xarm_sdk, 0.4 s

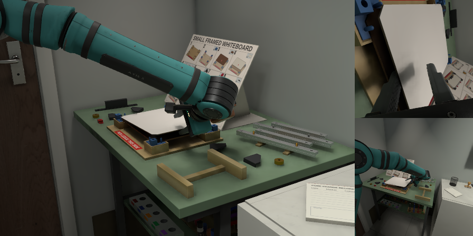R 675 -181 868, 8 85 -53, 5 53 85, 39. Base. Camera 58 -1116 1258, 52 80 -32, 83 -56 -5
arm.set_servo_cartesian([674.7, -181.0, 867.9, 121.9, -0.1, 174.4])
arm.set_gripper_position(300)
base.move(0.0, 0.0, 0.0)

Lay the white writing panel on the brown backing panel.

arm.set_servo_cartesian([673.5, -190.5, 861.6, 131.6, 0.1, 174.5])
arm.set_gripper_position(309)
base.move(0.0, 0.2, 0.0)
